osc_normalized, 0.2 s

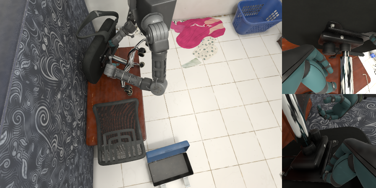R 286 -101 690, 65 -42 -63, 62 78 12, 0, tips 15 36 124, 16 56 125, 7 45 63, -10 43 56. L 287 93 667, -69 -38 -62, -73 42 55, 22, tips 15 -29 124, 21 -66 126, 4 -66 125, -12 -66 122. Base. Camera 322 794 1839, -12 -32 -94, -95 32 1

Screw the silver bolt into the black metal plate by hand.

[-0.004, -0.006, -0.003, 0.264, -0.203, 0.038, 1.00, 0.001, 0.017, -0.006, 0.004, -0.012, -0.009, 0.000, 0.000, 0.000, 0.000, 0.000, 0.000, 0.000, 0.000, 0.000, 0.000, 0.000, 0.000, 0.54, 0.000, 0.000, 0.000, 0.000, 0.000, 0.000, 0.000, 0.000, 0.000, 0.000, 0.000, 0.000, 0.000, 0.000, 0.000]
